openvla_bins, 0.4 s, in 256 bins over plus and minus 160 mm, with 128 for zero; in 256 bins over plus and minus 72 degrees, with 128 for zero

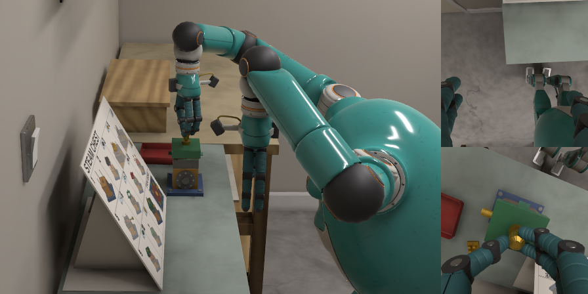R -87 -47 1845, -4 93 37, 45 35 -82, 11, tips 0 -14 145, 12 12 146, -12 15 147. L 60 74 1385, -4 93 37, 4 -37 93, 126, tips 0 75 145, 12 -74 147, -12 -74 147. Camera 792, 4 -93 -36

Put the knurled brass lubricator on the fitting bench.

127 128 127 131 55 98 0 128 128 128 128 128 128 128 128 128 128 128 128 128 128 128 255 128 128 128 128 128 128 128 128 128
